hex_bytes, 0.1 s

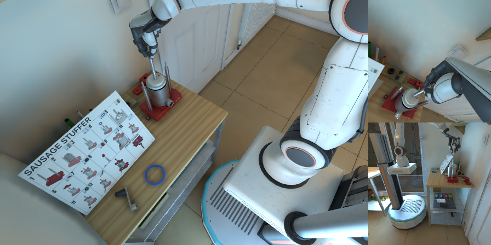R -161 509 627, -3 100 5, -72 -5 69, 4, tips 21 55 176, 33 78 177, 9 83 178, -15 61 79, -31 59 72. Base. Camera 1614, -4 86 52, 100 5 0

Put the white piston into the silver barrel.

7FC7FB81E800800800FFF800800800800800800800800800800800800800800800800800800
